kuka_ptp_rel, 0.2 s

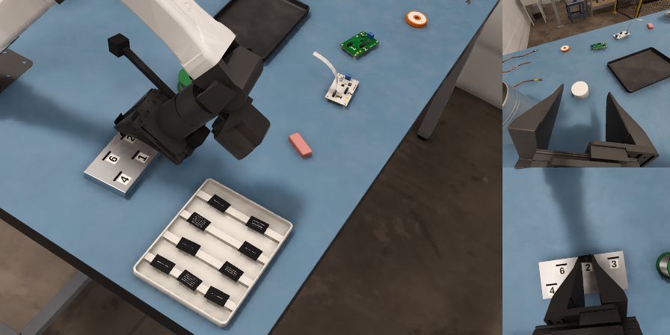R joints 6 37 87 87 85 0, 310 -259 45, -51 3 -86, -7 99 7, 20. L joints -59 -37 164 29 29 97, 280 335 107, 85 -29 -45, -44 -85 -29, 75. Camera 743 -930 919, -20 61 -76, 87 47 15

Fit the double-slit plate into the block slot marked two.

R: PTP_REL {A1 0.00, A2 0.55, A3 0.15, A4 -0.41, A5 0.00, A6 -0.07}
R: GRIP(18.7)
